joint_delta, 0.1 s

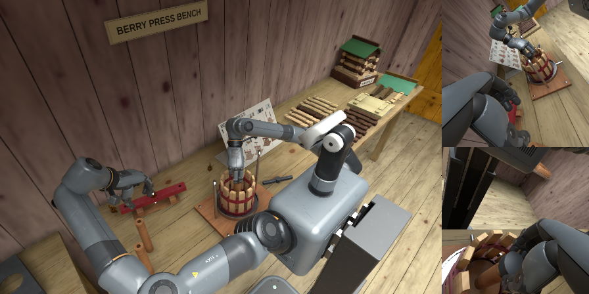R joints 51 45 -38 116 109 -96 -59, 416 -39 209, 0 1 -100, -72 70 0, 35, tips 17 20 124, 26 72 124, 6 72 125, -14 43 56. L joints 123 115 -116 92 -41 89 105, 426 385 403, 0 0 -100, -26 97 0, 44, tips 17 -16 123, 26 -77 125, 6 -77 124, -13 -40 67. Torso joints 723. Base. Camera -131 520 1057, 58 -49 -66, -66 -76 -1

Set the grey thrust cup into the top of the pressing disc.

R495499496500494503496485t502512498i499494499m500496499r500500500 Lt500500500i500500500r500500499
